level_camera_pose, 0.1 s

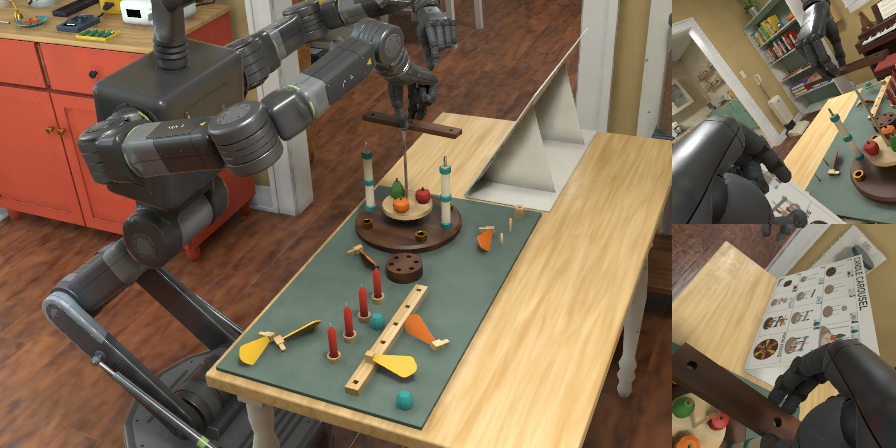R 88 686 1509, 5 100 0, 58 -3 81, 23, tips 15 26 124, 24 64 125, 7 64 125, -10 43 56, -22 42 51. L 161 696 1824, 2 85 -52, -19 51 84, 15, tips 15 -26 124, 16 -68 125, 6 -44 74, -10 -40 66, -21 -39 60. Base. Camera 955, -4 52 86, 100 8 0
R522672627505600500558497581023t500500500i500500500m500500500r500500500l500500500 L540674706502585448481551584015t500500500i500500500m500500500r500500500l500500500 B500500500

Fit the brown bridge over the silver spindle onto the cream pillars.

R520671634505600500552498585008t502520494i498492497m499488495 L540674706502585448481551584014l501500500
